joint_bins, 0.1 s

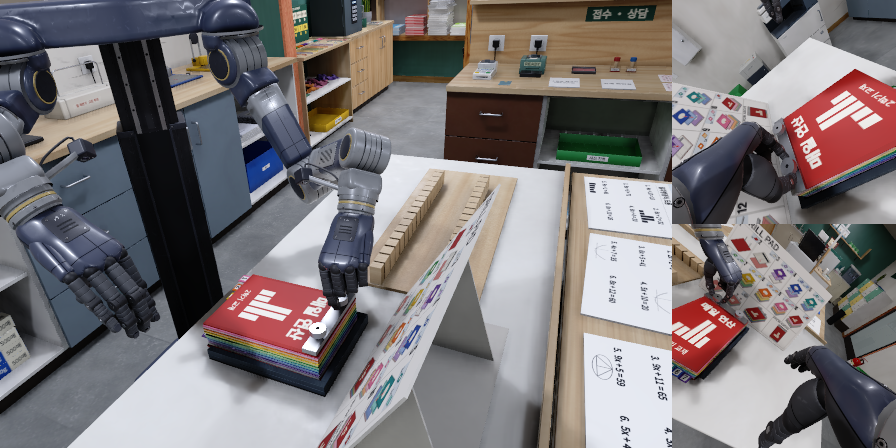R joints 23 66 -51 76 58 -80 -8, 605 -78 201, 1 0 -100, 73 69 0, 96, tips 15 -12 123, 21 106 124, 4 106 125, -13 107 122, -28 104 102. L joints 31 40 -25 78 43 -87 -41, 574 236 87, 0 1 -100, -74 67 0, 10, tips 16 -30 124, 16 -64 126, 6 -45 63, -10 -42 56, -22 -42 51. Torso joints 572. Base. Camera 1156 34 562, -83 29 -48, 36 93 -6

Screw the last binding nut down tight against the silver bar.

128 128 128 128 128 128 128 255 128 128 128 128 128 128 128 128 128 128 128 128 128 128 128 125 143 126 103 145 115 88 0 128 128 128 128 128 128 128 128 128 128 128 128 128 128 128 128 128 128 128
